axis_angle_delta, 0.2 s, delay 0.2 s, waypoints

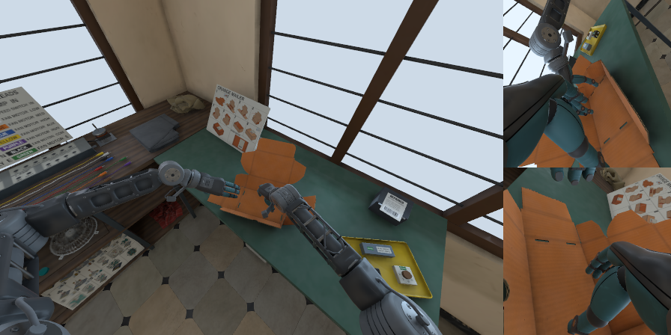R 589 143 47, 9 -6 -99, 56 83 0, 78, tips 15 1 125, 21 94 126, 4 94 125, -12 95 121. L 501 303 135, 44 -5 -90, -16 98 -13, 96, tips 15 12 123, 21 -102 125, 4 -106 125, -12 -107 121. Base. Camera 229 35 724, 58 29 -76, 45 -89 0

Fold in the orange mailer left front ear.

right position: 0.2 0.1 -0.4; rotation: 0.27 -0.78 -0.57 0.4; gripper: 8.0; thumb: 0.0 -0.2 0.0; index: 0.0 0.0 0.0; middle: 0.0 0.0 0.0; ring: 0.0 0.0 0.0
left position: 0.0 -0.1 0.0; gripper: 9.6; thumb: 0.0 0.0 0.0; index: 0.0 -0.3 -0.1; middle: 0.0 0.0 0.0; ring: 0.0 0.0 0.0
base: 0.0 0.0 0.0
